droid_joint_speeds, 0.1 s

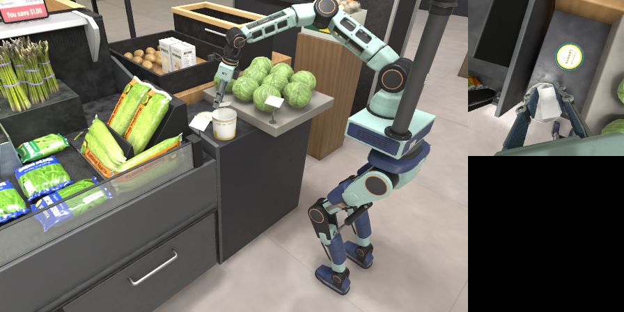R joints -6 58 58 73 122 -60 34, 579 403 955, 23 15 -96, 56 -83 0, 38. Torso joints 353. Camera -410 1216 1584, 60 -55 -58, -67 -74 0

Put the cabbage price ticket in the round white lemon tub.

[-0.02, -0.06, 0.00, 0.14, 0.02, -0.02, 0.12, 0.74, 0.000]
